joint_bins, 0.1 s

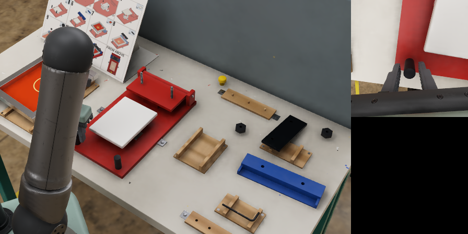R joints -31 24 42 127 -27 37 45, 193 363 44, 0 0 -100, 73 -69 0, 32. Torso joints 497. Base. Camera 78 -660 1121, 27 65 -71, 92 -39 0

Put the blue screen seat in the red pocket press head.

130 126 130 128 130 130 126 75 128 128 128 128
